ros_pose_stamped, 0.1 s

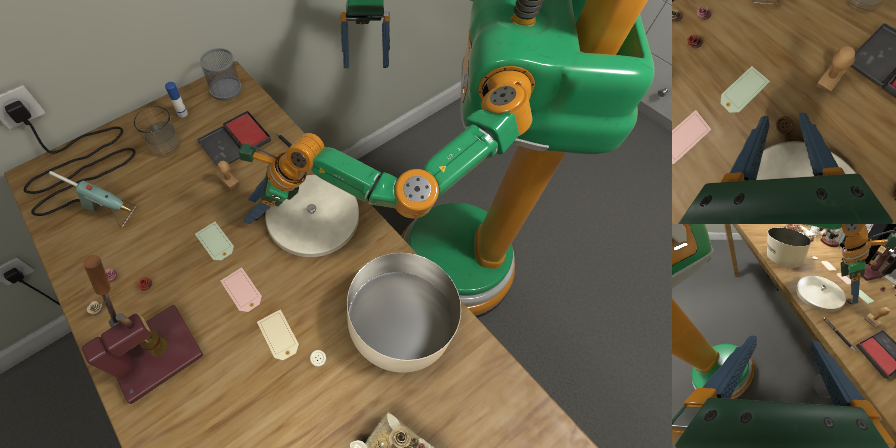R 347 -61 126, -14 80 -58, 97 24 10, 80. L 543 306 30, 58 6 -82, 7 -100 -2, 44. Camera 256 797 838, 11 -51 -86, -99 -16 -3
right_pose: {position: {x: 0.3471, y: -0.0610, z: 0.1256}, orientation: {x: -0.531, y: -0.714, z: -0.314, w: 0.331}}
right_gripper: {position: 0.0800}
left_pose: {position: {x: 0.5427, y: 0.3056, z: 0.0300}, orientation: {x: -0.952, y: -0.033, z: -0.303, w: 0.019}}
left_gripper: {position: 0.0440}

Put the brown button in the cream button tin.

right_pose: {position: {x: 0.3470, y: -0.0608, z: 0.1256}, orientation: {x: -0.531, y: -0.714, z: -0.314, w: 0.331}}
left_pose: {position: {x: 0.5418, y: 0.3055, z: 0.0282}, orientation: {x: -0.952, y: -0.033, z: -0.304, w: 0.018}}
